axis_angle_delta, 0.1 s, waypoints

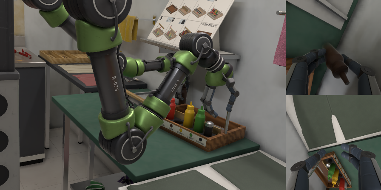R 532 -225 226, 24 -6 -97, -94 24 -24, 39, tips 0 -28 145, 12 27 146, -12 27 146. L 849 327 83, 34 13 -93, 88 32 36, 35, tips 0 25 145, 12 -27 147, -12 -27 146. Base. Camera -210 -881 532, 53 80 -28, 84 -53 10

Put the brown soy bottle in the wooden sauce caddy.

right position: 0.0 0.0 0.0; rotation: -0.06 0.34 0.94 0.8; gripper: 3.8; thumb: 0.0 0.0 0.0; index: 0.0 -0.1 0.0
left position: -3.2 -0.2 0.6; rotation: -0.41 0.20 -0.89 0.5; gripper: 2.1; thumb: 0.0 -1.1 -0.3; index: 0.0 1.0 -0.3; middle: 0.0 1.1 -0.3
base: 0.0 -0.1 0.0
